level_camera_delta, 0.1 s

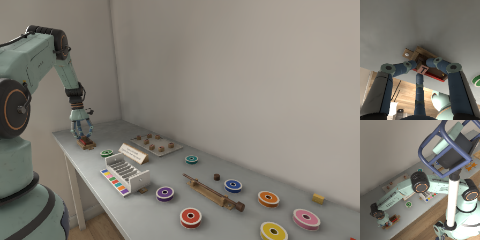R -541 328 927, 6 100 -6, 68 -8 -73, 28, tips 0 -17 145, 21 11 146, -21 12 146. Base. Camera 372, 0 26 97, 100 2 0

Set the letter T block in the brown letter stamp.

R500500500500500500513t500493501i505504501m495504501 B500500500
